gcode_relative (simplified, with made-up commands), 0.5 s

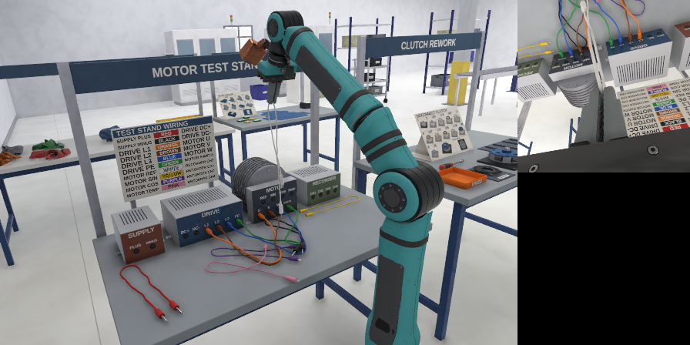R 524 40 575, 38 0 -93, 1 100 0, 3. Base. Camera -438 643 735, 82 -46 -33, -51 -86 -5

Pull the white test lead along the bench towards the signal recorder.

G91 G1 X0.0 Y0.0 Z0.0 A0.0 B0.0 C0.0 S4.4
